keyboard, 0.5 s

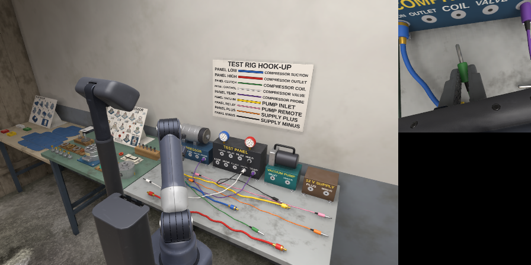R -132 756 1297, 18 87 46, 93 0 -36, 13. Base. Camera 1643, -1 41 91, 100 3 0

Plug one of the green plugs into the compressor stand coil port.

> d16 f18 w39 e9 x13
